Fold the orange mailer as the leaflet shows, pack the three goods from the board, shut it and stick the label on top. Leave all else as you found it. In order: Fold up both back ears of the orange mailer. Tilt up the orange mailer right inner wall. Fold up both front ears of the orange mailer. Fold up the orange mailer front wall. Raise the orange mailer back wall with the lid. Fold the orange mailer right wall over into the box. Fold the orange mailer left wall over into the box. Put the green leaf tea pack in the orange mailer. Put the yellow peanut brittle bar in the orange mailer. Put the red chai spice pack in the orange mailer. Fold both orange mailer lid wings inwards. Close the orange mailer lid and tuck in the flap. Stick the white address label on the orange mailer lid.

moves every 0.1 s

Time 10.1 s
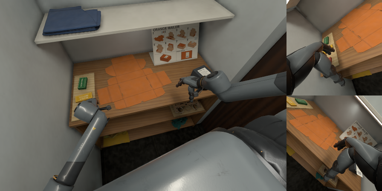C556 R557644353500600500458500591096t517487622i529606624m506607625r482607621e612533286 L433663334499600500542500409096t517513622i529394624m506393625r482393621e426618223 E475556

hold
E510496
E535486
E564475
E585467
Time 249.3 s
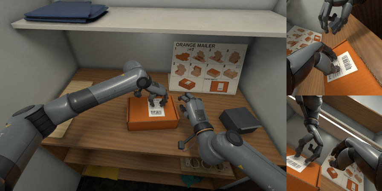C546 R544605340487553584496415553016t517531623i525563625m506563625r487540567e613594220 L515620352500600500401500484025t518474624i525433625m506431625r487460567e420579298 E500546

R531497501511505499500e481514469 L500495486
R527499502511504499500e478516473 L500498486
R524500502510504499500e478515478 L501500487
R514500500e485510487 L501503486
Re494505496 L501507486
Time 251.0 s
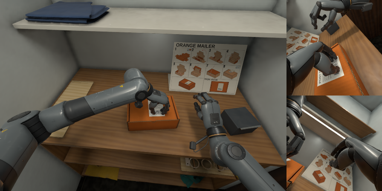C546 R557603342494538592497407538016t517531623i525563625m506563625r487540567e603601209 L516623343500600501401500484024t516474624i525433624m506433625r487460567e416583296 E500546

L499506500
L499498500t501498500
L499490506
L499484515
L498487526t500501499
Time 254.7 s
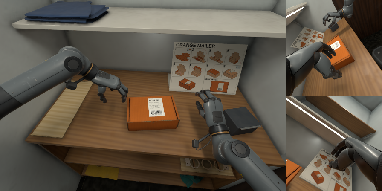C546 R560601342494538592497407538031t517524624i526571625m506571625r487540567e605599209 L466600342500600500401500484066t517494624i527412625m506412625r487460567e385567275 E500546

R516487505t500482500i502517500m500517500 L485487491
R516486505t500488499 L485486491
R515486505 L485486491i500499500m500499500
R511490503 L489490493
R506495502t500499500 L495496497
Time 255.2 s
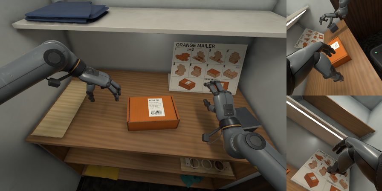C546 R567595345493538592497408538059t517509623i527585625m506585625r487540567e611593210 L459594338500600500401500484080t517502624i528405625m506405624r487460567e380562269 E500546

hold
hold
hold
hold
R499500499
R499500498
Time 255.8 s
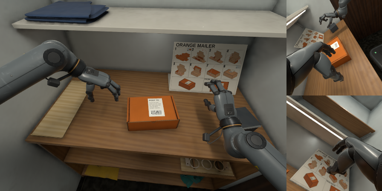C546 R567594345493538592497407538060t517509624i527585625m506585625r487540567e611593210 L459594338500600500401500484080t517502624i528405625m506405625r487460567e380562269 E500546

R499499498 L500499500
hold
R500500499
hold
hold
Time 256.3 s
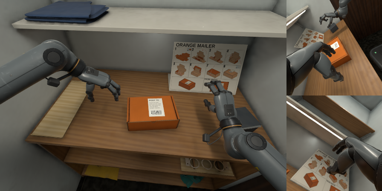C546 R567594344493538592497407538060t517509624i527585625m506585625r487540567e611593210 L459594338500600500401500484080t517502624i528405625m506405625r487460567e380562269 E500546

hold
hold
hold
hold
hold
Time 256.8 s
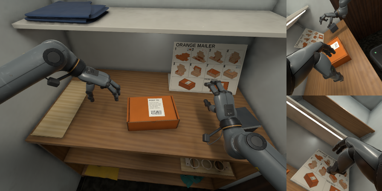C546 R567594344493538592497407538060t517509624i527585625m506585625r487540567e611593210 L459594338500600500401500484080t517502624i528405625m506405625r487460567e380562269 E500546

hold
hold
hold
hold
hold
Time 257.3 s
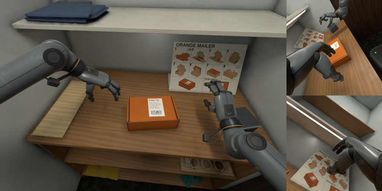C546 R567594344493538592497407538060t517509624i527585625m506585625r487540567e611593210 L459594338500600500401500484080t517502624i528405625m506405625r487460567e380562269 E500546

done
